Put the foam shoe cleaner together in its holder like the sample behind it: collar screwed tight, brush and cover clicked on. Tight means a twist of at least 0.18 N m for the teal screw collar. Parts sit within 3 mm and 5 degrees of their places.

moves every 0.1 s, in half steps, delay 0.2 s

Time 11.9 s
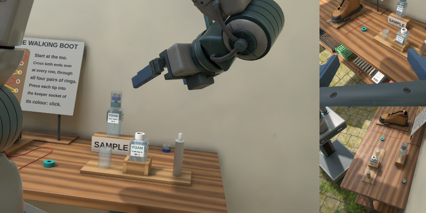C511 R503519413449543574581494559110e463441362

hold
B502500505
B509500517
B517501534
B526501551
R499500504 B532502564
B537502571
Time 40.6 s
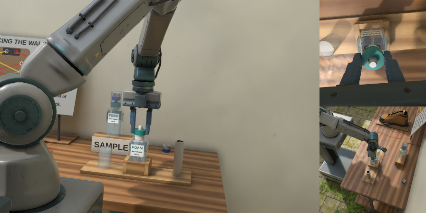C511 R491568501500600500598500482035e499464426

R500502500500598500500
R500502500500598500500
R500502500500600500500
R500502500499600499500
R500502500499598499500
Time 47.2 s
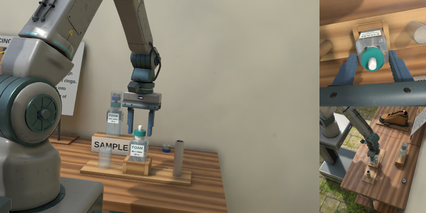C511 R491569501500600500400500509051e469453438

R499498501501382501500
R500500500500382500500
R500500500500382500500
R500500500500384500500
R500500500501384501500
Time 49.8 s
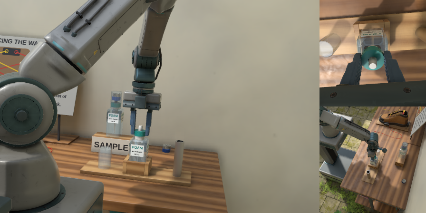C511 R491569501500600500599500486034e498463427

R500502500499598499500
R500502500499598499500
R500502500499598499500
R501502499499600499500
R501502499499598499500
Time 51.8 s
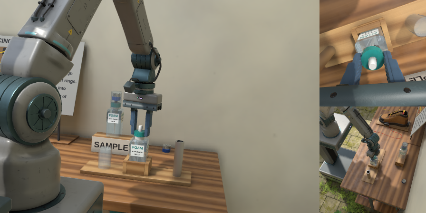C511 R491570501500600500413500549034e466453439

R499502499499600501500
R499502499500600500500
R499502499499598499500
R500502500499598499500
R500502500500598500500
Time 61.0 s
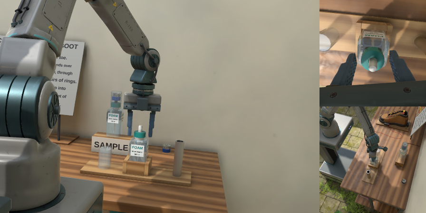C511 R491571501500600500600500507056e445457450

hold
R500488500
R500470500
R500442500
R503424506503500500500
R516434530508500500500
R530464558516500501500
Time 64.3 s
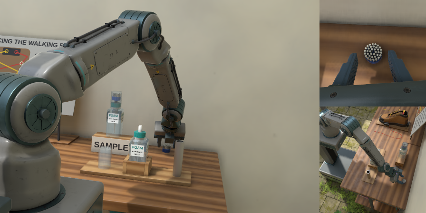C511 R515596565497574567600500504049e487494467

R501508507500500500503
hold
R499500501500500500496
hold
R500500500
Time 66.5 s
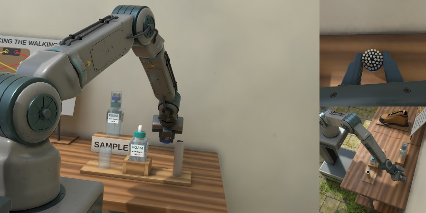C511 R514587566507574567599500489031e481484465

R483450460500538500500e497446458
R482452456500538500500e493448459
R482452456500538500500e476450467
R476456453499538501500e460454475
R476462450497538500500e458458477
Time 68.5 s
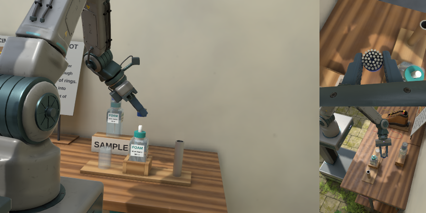C511 R492557521564574521531500405031e456454444

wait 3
R500500489
R501500473
R501500451501500501500
R501500436
R501500428
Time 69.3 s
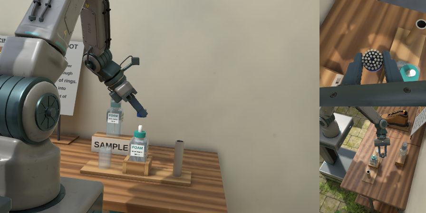C511 R492557518564574521531500405031e456453443

R500502429
R501512448
R501520470
R503524489
R500522497
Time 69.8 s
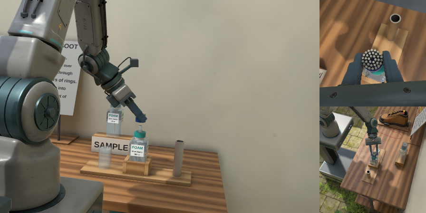C511 R492558502564574522531501405031e454447433

R499520499
R500520500
R500522500
R500524500
hold
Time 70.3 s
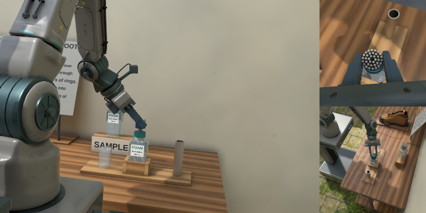C511 R493563502564573522531501405031e454449436

hold
R500512500
R500506500
R500500500
R500494500
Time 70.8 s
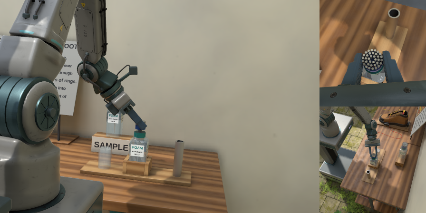C511 R492563502564573522531501405031e454449436

hold
R500494500
hold
hold
hold
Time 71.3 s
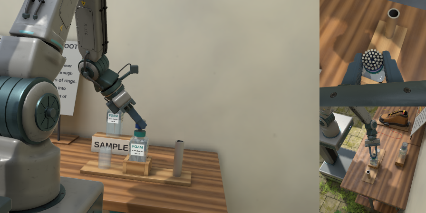C511 R492562502564574522531501405031e454449435

R499504501
R500508500500500500522
hold
R500502500
hold
hold
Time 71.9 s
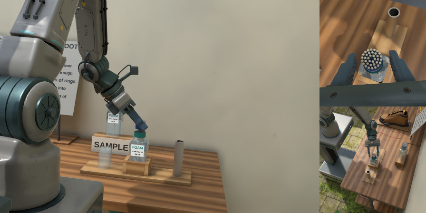C511 R492563502564574522531501405053e454449436

hold
R494490497
R487478496
R475454491
R460440489501500501505
R436448487500498503500
R415476489497494503504
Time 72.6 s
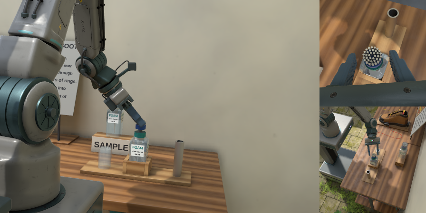C511 R489557501564574522531501405053e451445429

R407518494497490503500
R408552498497486506505
R419576501497486506500
R429584500497486506503e496530564
R441584500497486506500
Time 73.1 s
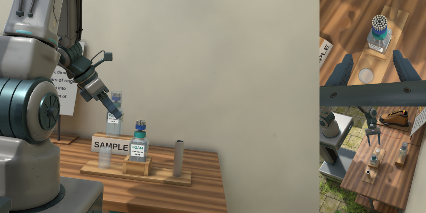C511 R468558499559576526539501408065e446446431

R453578499497488506500
R469560500497490503500
R480538500497494503500
R492516500
R497506500501500501504
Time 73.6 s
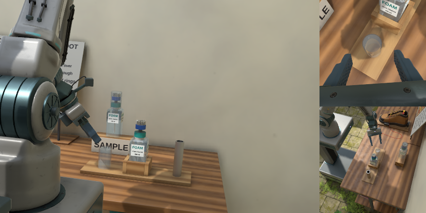C511 R456576499554579529547500412068e445453444

hold
R500500500500500500500
R501498499500500500497
hold
hold
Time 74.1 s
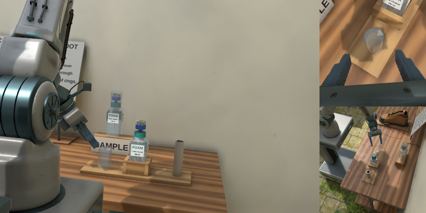C511 R455578499553579530548500412072e445454446

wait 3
R506508503499500501503
R514520506499498501495
R527536510
R533548513499500499497
R534554517
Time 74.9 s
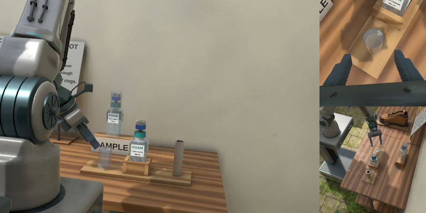C511 R457580500553580530549500413064e446456448

R533552518
R525540514
R520526509
R511514506
R507508504500500500503
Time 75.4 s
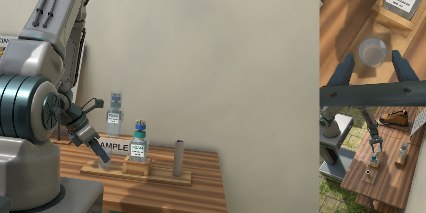C511 R464592503553580529548499412061e449463457

hold
R500502500500500500497
R500500500
hold
hold
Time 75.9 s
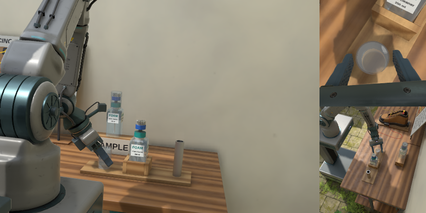C511 R466594504553580529548499412059e449465459

hold
hold
R500500500500500500460
R500500500500500500460
R500500500500500500460
R500500500500500500490
R501500499500500500490
R501500499500500500490
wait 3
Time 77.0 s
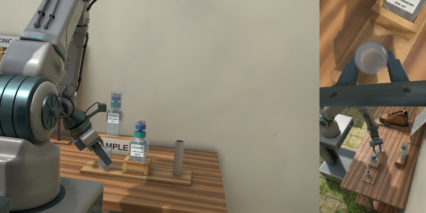C511 R466594504553580529548499412042e449465459

hold
R500486500
R500468500
R500438500501496501500
R501412501501494501500
R506392500500490500500
R508386500500488500500
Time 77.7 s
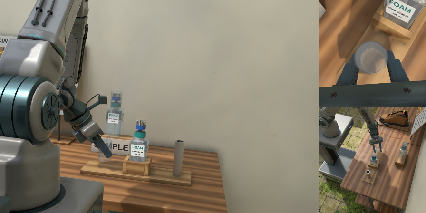C511 R466585504552580530550500413042e449461454

R517384500500488500500
R528388500500488500500
R552402499500488500500
R575420496500488500500
R592454493500488500500
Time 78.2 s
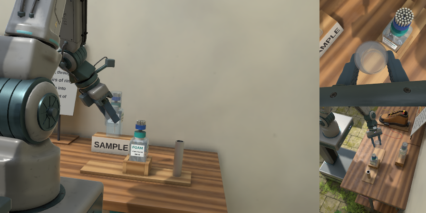C511 R472555504549580536559500419042e449443424

R592482493501488499500
R572502493
R547506496500496500500
R521506499
R508502500
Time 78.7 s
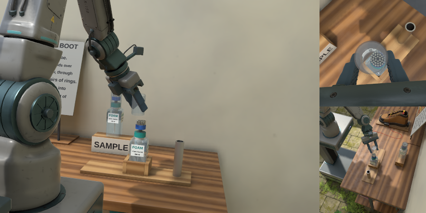C511 R491550502546579540565500424042e452441417

hold
hold
hold
hold
hold
R500508500
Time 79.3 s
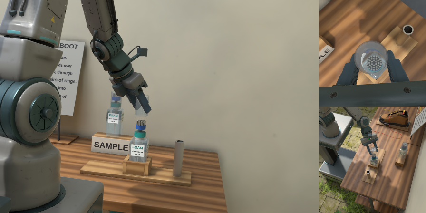C511 R492550502546580540565500424042e453441417

R500516500
R500526500
R500532500501500501500
R501536501
R501536501
R500532500
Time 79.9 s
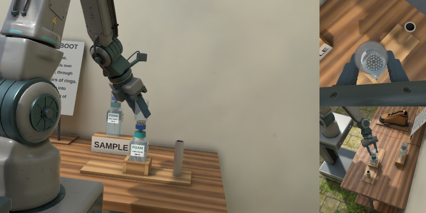C511 R492555502545580540565501424042e454443422

R499524499
hold
hold
R500500500
hold
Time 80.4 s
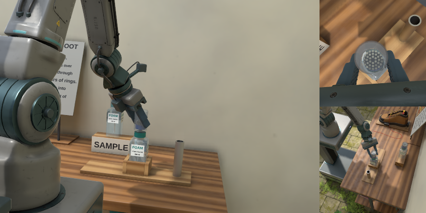C511 R492561502545580540565501424042e456445426

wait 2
R500502500
R503506500
R503508500
R501510499
R500510500
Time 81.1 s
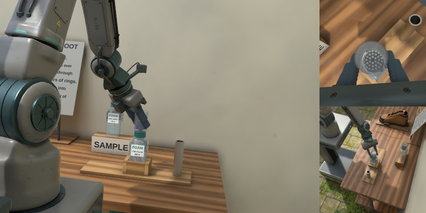C511 R492562502545580540565501424042e456445427

R500514500
R500500500
hold
hold
hold
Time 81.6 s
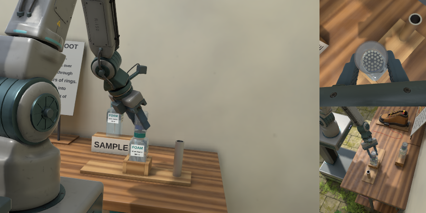C511 R492562502545580540565501424042e456445427

hold
hold
R500494500
R500492500
R500492500
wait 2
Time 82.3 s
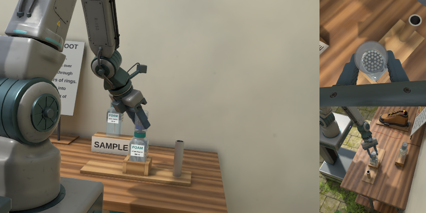C511 R492562502545580540565501424042e456445427

hold
R500502500
R499506499
R499510499
R499512501
R500510500
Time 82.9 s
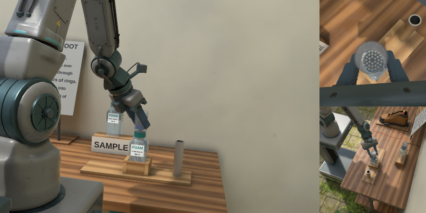C511 R492562502545580540565501424042e456445427

R500510500
R500510500
R500512500
R500510500
R501510499
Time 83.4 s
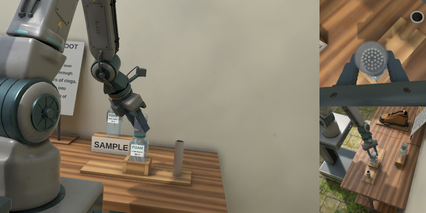C511 R492565502545580540565501424042e457446429

R500510500
R500512500
R500510500
R501510499
R500512500
